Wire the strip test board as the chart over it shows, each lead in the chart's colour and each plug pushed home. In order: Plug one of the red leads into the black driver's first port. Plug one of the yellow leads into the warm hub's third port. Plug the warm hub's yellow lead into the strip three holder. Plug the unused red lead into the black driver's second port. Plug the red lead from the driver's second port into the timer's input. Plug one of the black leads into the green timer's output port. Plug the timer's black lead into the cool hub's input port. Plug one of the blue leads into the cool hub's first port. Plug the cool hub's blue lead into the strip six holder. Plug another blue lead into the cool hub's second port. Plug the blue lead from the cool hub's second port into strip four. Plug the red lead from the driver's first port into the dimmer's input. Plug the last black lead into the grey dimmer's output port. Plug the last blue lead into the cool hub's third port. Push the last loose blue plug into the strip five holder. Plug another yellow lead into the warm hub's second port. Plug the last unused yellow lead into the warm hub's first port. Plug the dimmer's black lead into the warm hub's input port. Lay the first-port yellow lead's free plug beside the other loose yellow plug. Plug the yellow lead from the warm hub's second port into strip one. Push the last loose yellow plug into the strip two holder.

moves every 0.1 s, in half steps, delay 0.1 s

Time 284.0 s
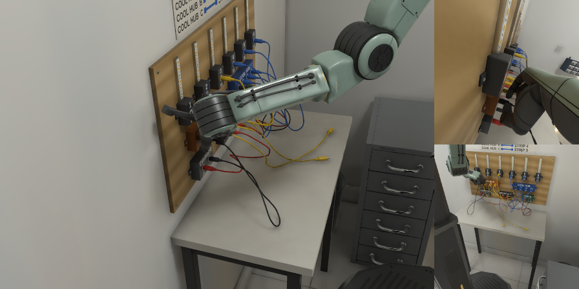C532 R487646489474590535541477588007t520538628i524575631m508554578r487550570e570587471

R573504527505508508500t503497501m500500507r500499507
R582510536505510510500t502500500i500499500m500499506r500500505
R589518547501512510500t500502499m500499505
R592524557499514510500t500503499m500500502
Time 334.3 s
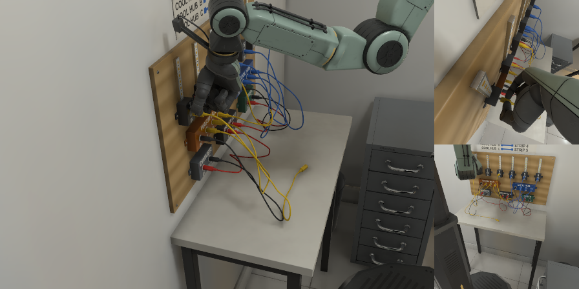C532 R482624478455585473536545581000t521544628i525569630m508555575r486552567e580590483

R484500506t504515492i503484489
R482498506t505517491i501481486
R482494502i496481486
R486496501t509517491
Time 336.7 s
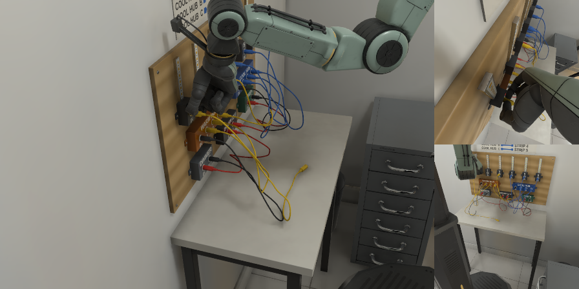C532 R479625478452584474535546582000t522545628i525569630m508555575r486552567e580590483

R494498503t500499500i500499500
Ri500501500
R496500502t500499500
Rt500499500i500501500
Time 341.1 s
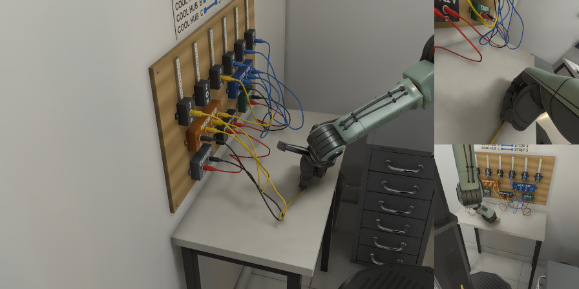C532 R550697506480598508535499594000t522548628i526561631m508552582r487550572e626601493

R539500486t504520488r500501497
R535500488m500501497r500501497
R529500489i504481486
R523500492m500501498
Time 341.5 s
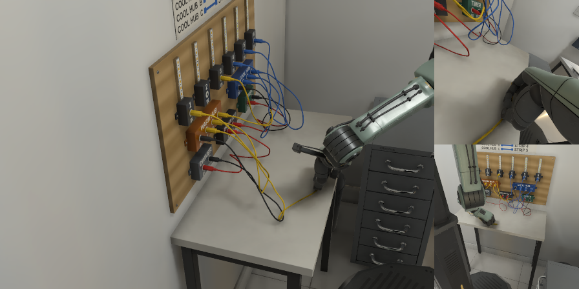C532 R559697503480598508535499594000t521549628i526560630m508553577r487551568e633601495

R514500495
hold
R498498500
R492494503
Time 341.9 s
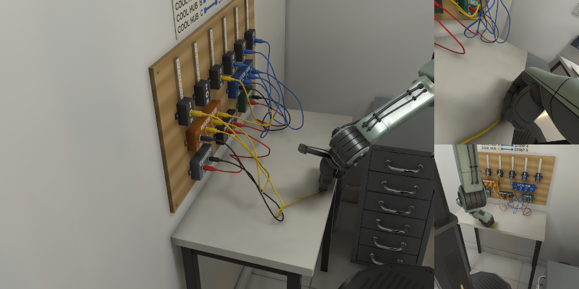C532 R561697502481598508535500594000t521549628i526560630m508554576r487551568e635601497

R486482505
R483470508i504482486
R485466512t503514492i503488491m500500502r500499502
R489466511t502507497i501496496m500499505r500499506
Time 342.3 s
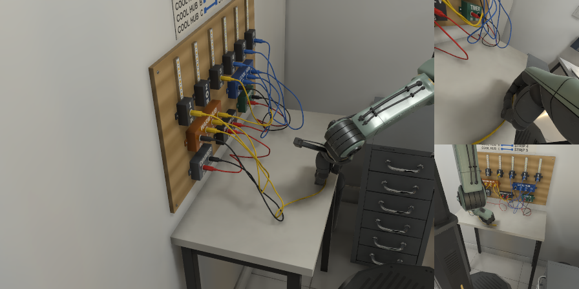C532 R558692503481598507535500594000t521549628i526560630m508554576r487551568e635601496

R493474509t501497501i499506500m500497510r500496509
R495484507t501493501i499510500m500499510r500497508
R498492504t501489502i499511500r500499506
Rt500491500i499509500m500501504
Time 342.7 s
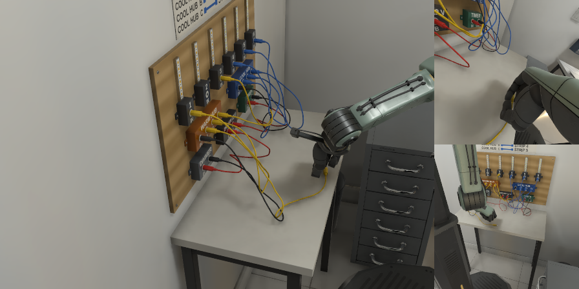C532 R557687505481598507535500594000t522545628i525569630m508552587r487547577e637601496

Rt500495500
hold
R500498500500502500500t500499500
R502488502498506496500t500495500i499504500
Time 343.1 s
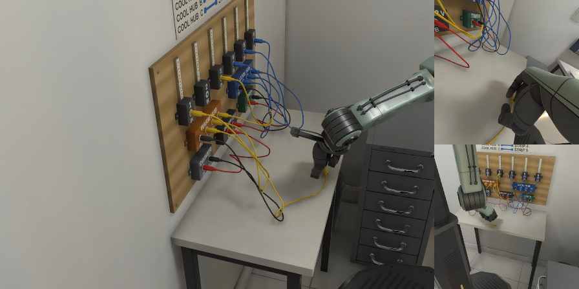C532 R557687505481598508535500594007t522538629i524575630m508552589r487548579e637601497

R506476503493512495500t500492500i499507500
R515468505487520493500t500490500i499510500
R521466508483526492500t500490500i499510500
R523472510479528494500t498489506i498511506
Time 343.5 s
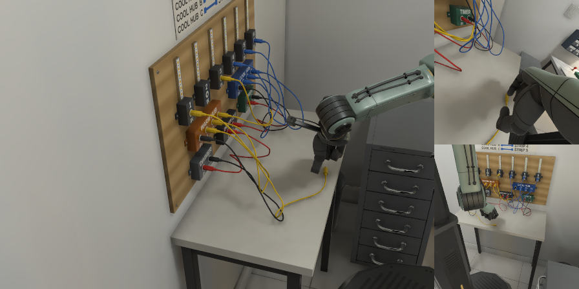C532 R559681506485599503546504589021t522528628i523584630m508552589r487548579e637601496

R521484510476528496500t497489511i497509510
R515498509476524496500t496490515i497510515
R507506507480516500500t498497508i500500501
R502506504490508501500t498500501i500500501
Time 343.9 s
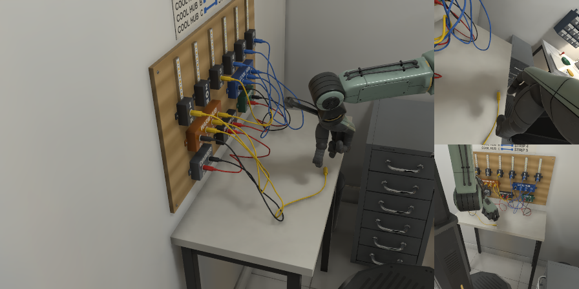C532 R563679507487598487562518576041t518515642i519598644m508552589r487548579e639600494

Rt500498503i500504505
Rt501496505i500504508
Rt501496505i500504505
Ri500502502
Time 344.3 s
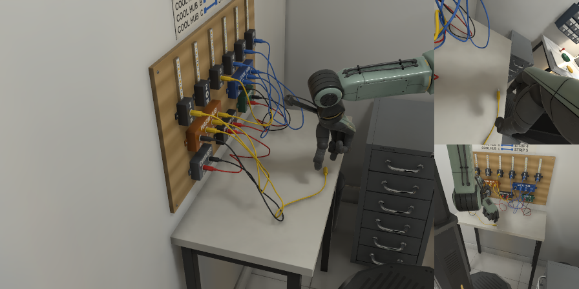C532 R564679507486598485564520574045t518512647i520600648m508552589r487548579e639600493

Rt502498501
Rt503498501
Rt500498500
hold
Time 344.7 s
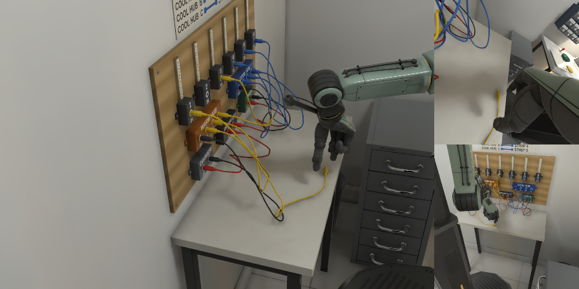C532 R564679507486598485564520574049t521510649i519602650m508552589r487548579e639600493

Rt499500500
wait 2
R500516500
R500530500
R500534500
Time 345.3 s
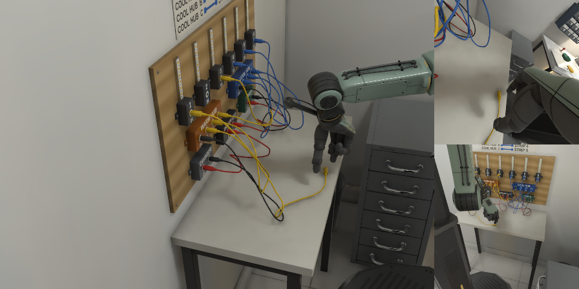C532 R564682507487598485564520574049t520509649i519602650m508552589r487548579e639600493

R500532500498500500500
R500526500
R500518500500500500500
R500510500
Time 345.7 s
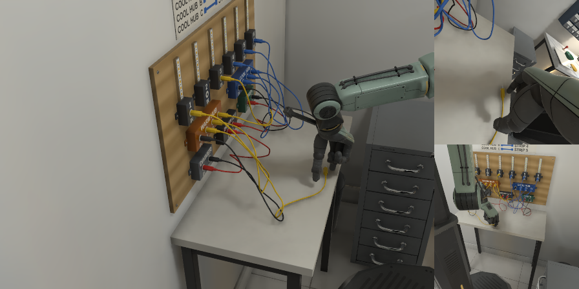C532 R564688507487598484564521574049t520509649i519602650m508552589r487548579e637601493

R500504500
R496502502
R492500505
R489500507
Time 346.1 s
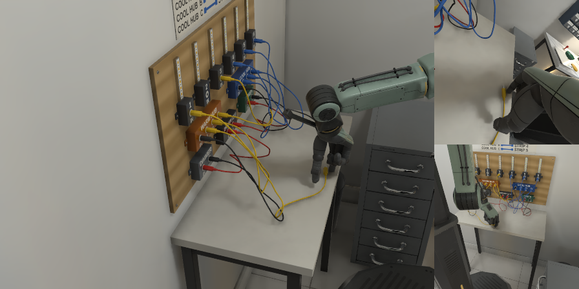C532 R563689508487598485564520574049t520509649i519602650m508552589r487548579e637601493

R489502507
R490502505
R488500505
R486500505
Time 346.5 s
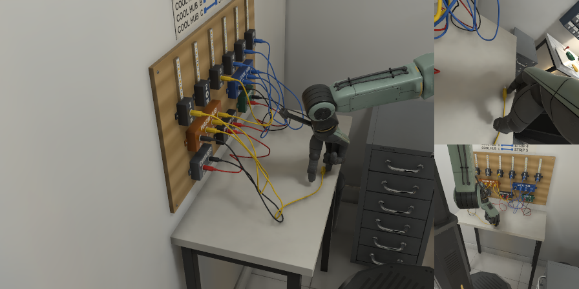C532 R561689509487598485564520574049t520509649i519602650m508552589r487548579e634601493

R488500503
R488500501
R488502501
R488502501
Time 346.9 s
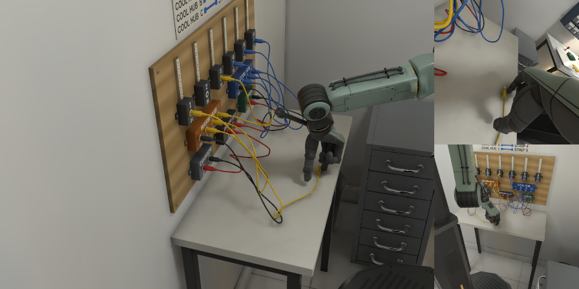C532 R558689510487598485564520574049t520509649i519602650m508552589r487548579e632601493

R488500499
R486500497i501500501
R486500497
R488502497
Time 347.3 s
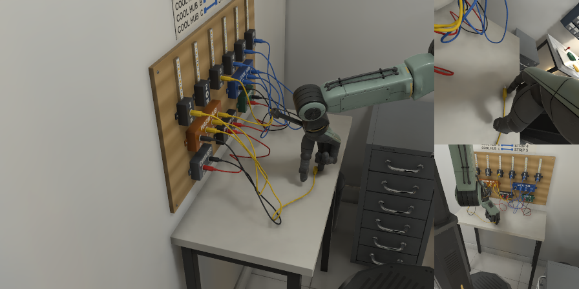C532 R555689510487598485564520574049t520509649i519603650m508552589r487548579e629601493

R490502497
R496498498i501499500
R502492500
R504480502
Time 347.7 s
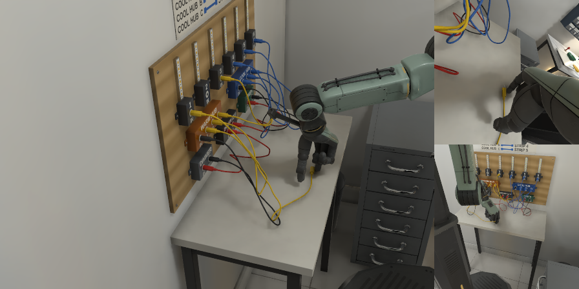C532 R554688509487598485564520574049t520509649i520603650m508552589r487548579e627601493

R504470502t500501499i499500499
R504466500t500505494i499497497
R502470500t501509486i500494491
R500484500t502511482i501491486
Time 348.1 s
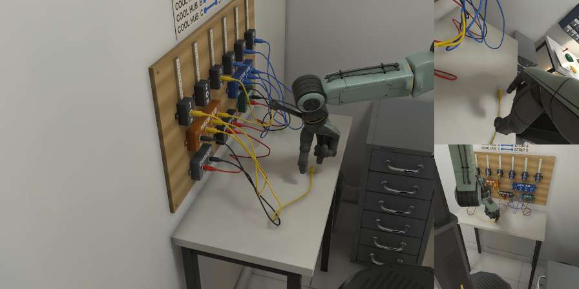C532 R555682509486598485564521574043t520514645i519600648m508552589r487548579e630601493

R498496500t502509486i502491484
Rt501508494i502492490
Rt501509498i502491495
Rt500509499i501490499
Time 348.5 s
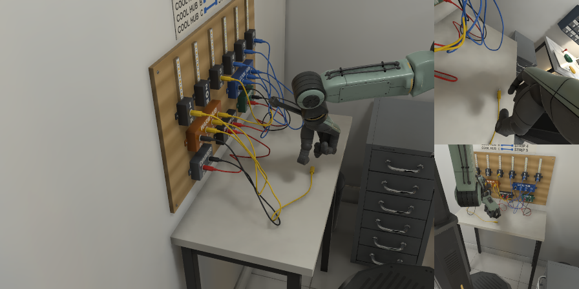C532 R554681509487598485564520574025t522526629i522588631m508552589r487548579e630601493

Rt500505500i501490500
Rt500503500i501495500
Rt500505500i500496500
Rt500498499i500497499
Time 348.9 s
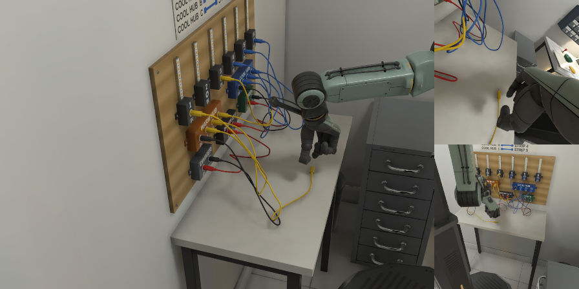C532 R554681509487598485564520574012t522534629i523577631m508552589r487548579e630601493

Rt501504497i502490496m500500497r500500498
Rt500499500i500499500m499500500r500500501
Rt500502501m500500501r500500501
Rt500502500i500500501m500500501r500501500
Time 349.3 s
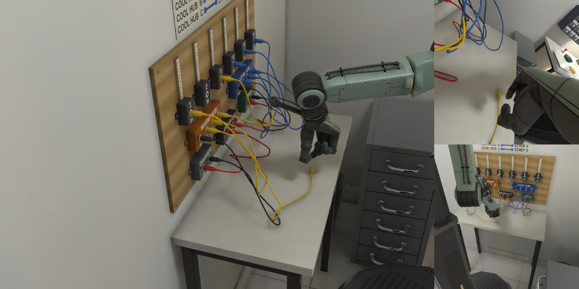C532 R554681509487598485564520574007t523536628i524572629m508552588r487548579e630601493

Rt501509497i502492497m500500497r500500497
Rt500501500i500502500m500500501r500500501
Rr500500501
Rt499496502m500500502
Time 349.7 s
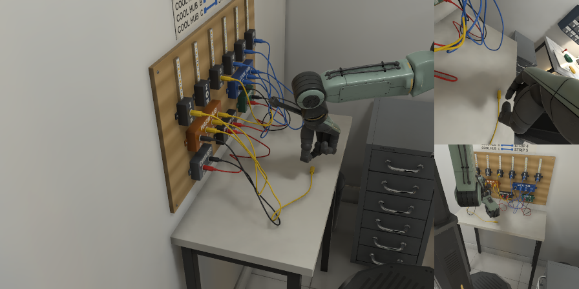C532 R554681509487598485564520574002t523540627i525572629m508552589r487548579e630601493

Ri499502501
R502498500500494498500
R502494500502486496500
R504490498501474492500
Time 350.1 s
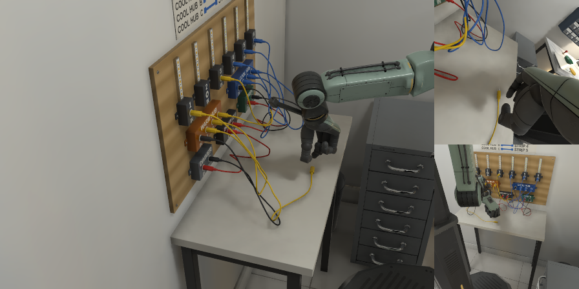C532 R555680509488598484562520576007t522538628i524575630m508552590r487549579e630601493

R504486498499458488500
R502484498499444486500
R502486498496434484500
R502486498494428482500
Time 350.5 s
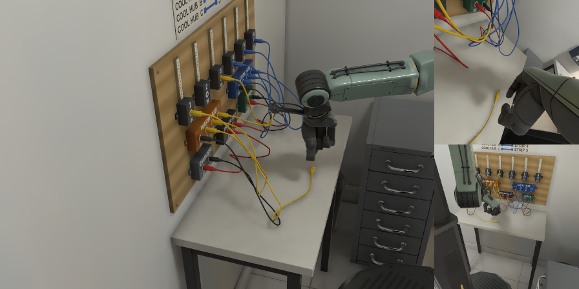C532 R556678509501598482538516591007t522538628i524575630m508552590r487549579e632601493

R500488498492426481500
R500488498492426481500
R500490500490428481500
R498492498488430481500
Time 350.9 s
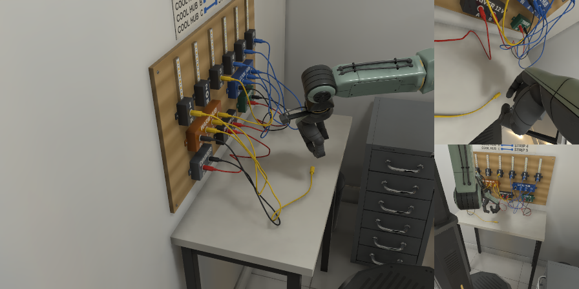C532 R557674509528595485480521596007t522538628i524575630m508552590r487549579e636601493

R498492498488430481500
R500492498488432481500
R500494498486434481500
R500494498486434481500
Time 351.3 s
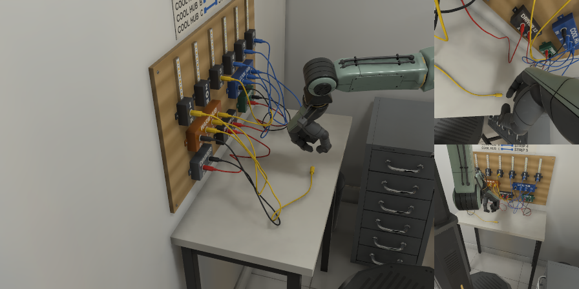C532 R558672509547588497439535571007t522538628i524575630m508552590r487549579e637601493

R500494498486434481500
R500496498484432481500
R500496500484432481500
R502496500484434479500
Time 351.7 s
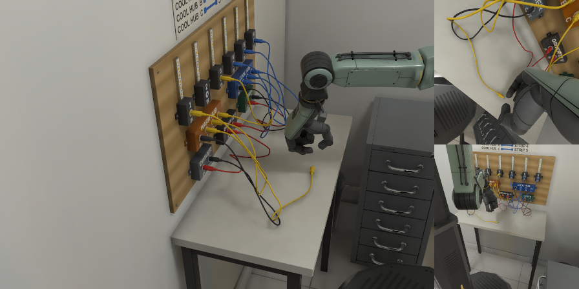C532 R558671509557581515419552528007t522538628i524575630m508552590r487549579e636601492

R504498500484434479500
R502500498482432480500
R502500500482432480500
R504500502482432478500
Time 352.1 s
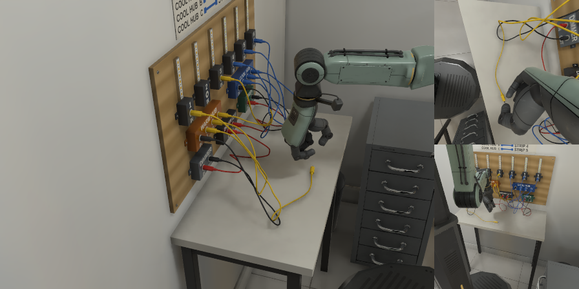C532 R558670510556575535426564479007t522538628i524575630m508552590r487549579e633601492

R504500502480430478500
R504502502480428478500
R506504501480426476500
R504506502477424474500
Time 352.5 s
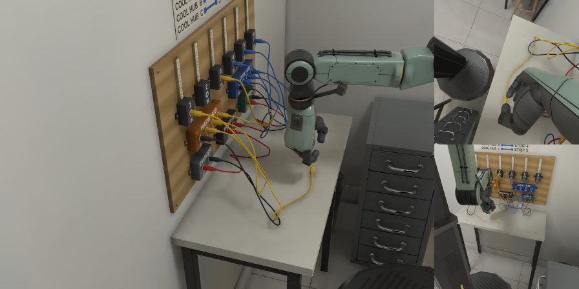C532 R559671511544573552462568437007t522538628i524575630m508552590r487549579e627601493

R504508502477422472500
R502510502479420472500
R502512504479420472500
R504514504479420470500
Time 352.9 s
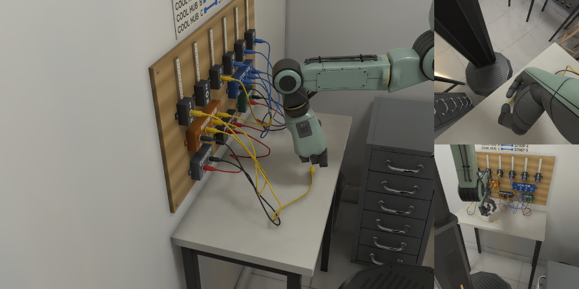C532 R559673511525575561520558421007t522538628i524575630m508552590r487549579e619601493

R502518502479422468500
R500522500479424468500
R496526500481426470500
R494530501481432470500
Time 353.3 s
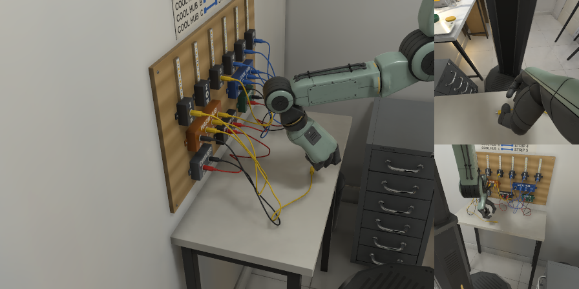C532 R559678512507581558574534443007t522538628i524575631m508552590r487549579e612600493

R492532499481442470500
R492532497481450474500
R494532497482460478500
R496526496484472481500
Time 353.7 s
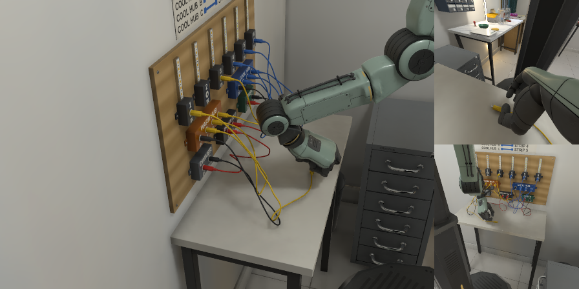C532 R557685511502588547597510477007t522538628i524575631m508552590r487549579e603599491

R496520496489482487500
R498512498493490493500
hold
R500500500
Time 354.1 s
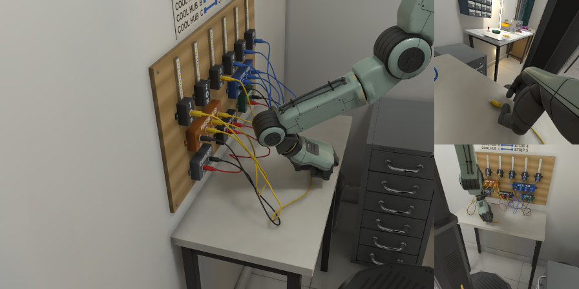C532 R556689510505591541599499489007t522538628i524575631m508552590r487549579e597597491

hold
hold
R501508508498502502500
R502518518500502504500
R500524522500502504500
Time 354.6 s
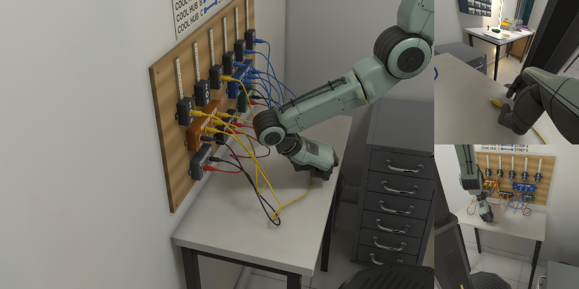C532 R556690511504591541599501488007t522538628i524575631m508552590r487549579e597597491

R500528522500502504500
R499526514
R500520504500500502500
R502510500
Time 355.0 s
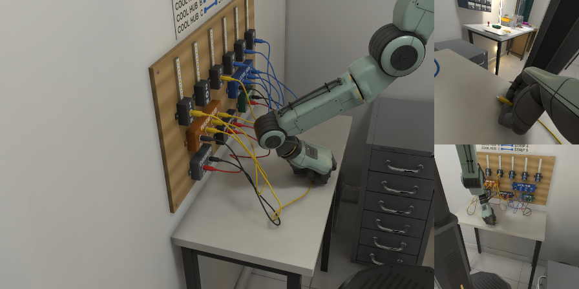C532 R556696515503591541599503487007t522538628i524575631m508552590r487549579e594596492

hold
R500504500
hold
hold
R500500500500498500500t500500501
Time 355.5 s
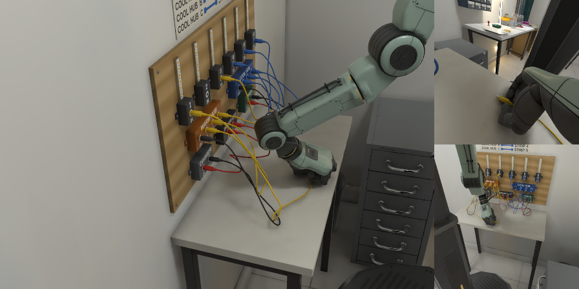C532 R556697515503591541599503487007t522538628i524575630m508552590r487549579e594596492

Ri500500502
R500502500500498500500
R500504500t500502500i500499501
R500506500t500502499i500498499
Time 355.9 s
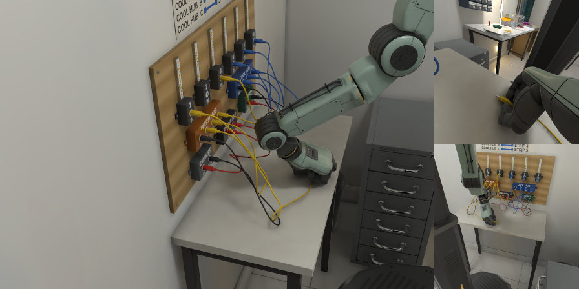C532 R556696515502591541599503488007t522538629i524575631m508552590r487549579e594596492

Rt500506497i501494497m500500497r500500497
Rt500509496i501491496m500499496
Rt501509496i502491496m500500496r500500496
Rt502514494i503487494m500500496r500500497
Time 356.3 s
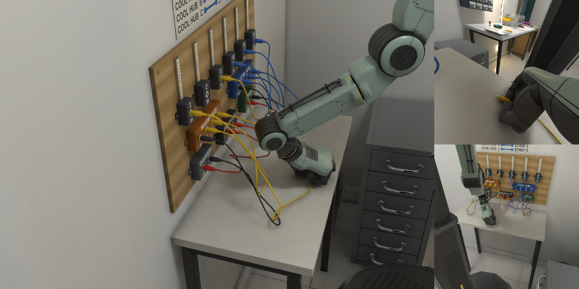C532 R556697515502591541599503488000t523543627i525570628m508552587r487549577e594596492

Rt502516492i503486492m500500496r500500497
Rt502517492i502484492m500500496r500500497
Rt502518491i500483491m500500496r500501497
Rt503518491i500482490m500500496r500501497
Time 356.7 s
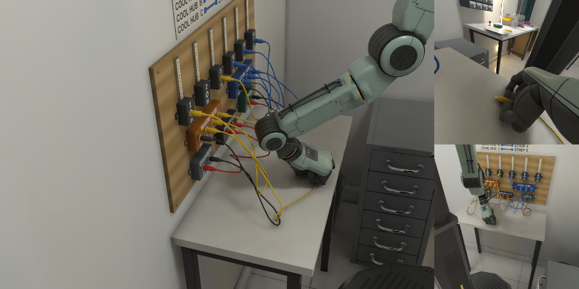C532 R556697515502591541599503488000t522544627i528569629m508552582r487549573e594596492

R502500500m500500497r500501497
R502496500m500501497r500501497
R502488500
R500476500t503515492i501486492m500501498r500501498
